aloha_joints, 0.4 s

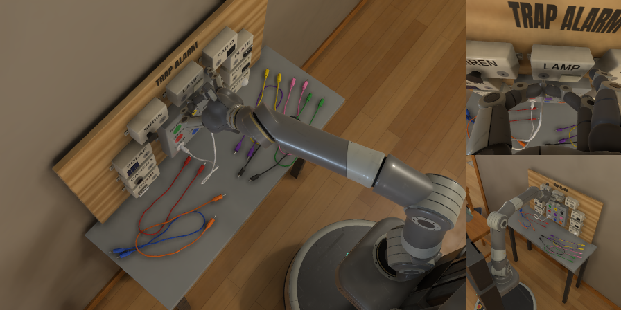R joints -42 7 -24 91 -24 34 104, 734 191 348, 81 9 -58, 11 -99 0, 5, tips 0 -16 159, 30 95 176, 0 13 161, -30 96 176. Torso joints 497. Base. Camera 237 573 1490, 25 -29 -92, -70 -71 3
[-0.730, 0.127, -0.418, 1.588, -0.428, 0.602, 1.815, 0.03, 0.000, -0.016, 0.159, 0.030, 0.095, 0.176, 0.000, 0.013, 0.161, -0.030, 0.096, 0.176, 0.497, 0.000, 0.000, 0.000]

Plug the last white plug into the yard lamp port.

[-0.739, 0.162, -0.449, 1.551, -0.371, 0.605, 1.767, 0.00, 0.000, -0.005, 0.153, 0.030, 0.095, 0.176, 0.000, -0.005, 0.150, -0.030, 0.094, 0.177, 0.498, 0.000, 0.000, 0.000]
